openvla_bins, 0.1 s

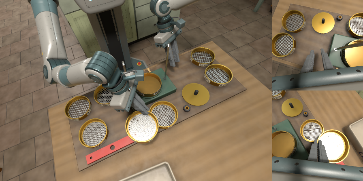R 35 79 572, 50 54 68, -26 84 -48, 4. L 188 -141 711, 37 69 62, -67 66 -34, 26. Base. Camera 644, -10 -53 -84

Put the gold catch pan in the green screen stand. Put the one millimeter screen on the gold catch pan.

139 115 126 128 129 131 0 144 133 126 128 132 132 52 128 128 128
